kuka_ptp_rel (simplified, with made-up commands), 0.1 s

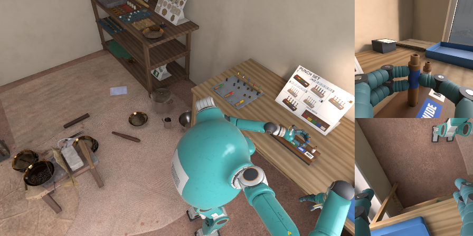R joints 121 120 -97 132 -71 93 124, 277 -403 238, 0 0 -100, 0 100 0, 126, tips 0 -75 146, 12 74 147, -12 74 147. L joints 38 22 -30 93 -151 19 -86, 616 -4 109, 77 -63 -9, -63 -77 0, 12, tips 0 15 129, 12 -14 131, -12 -14 131. Torso joints 471. Base. Camera -410 -584 1306, 21 63 -75, 95 -31 0

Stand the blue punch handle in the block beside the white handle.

R: PTP_REL {A1 0.09, A2 0.06, A3 0.10, A4 0.02, A5 0.05, A6 0.09, A7 0.02}
L: PTP_REL {A1 -0.16, A2 -0.24, A3 0.19, A4 -0.27, A5 0.64, A6 -0.23, A7 -1.02}
L: GRIP(0.0)
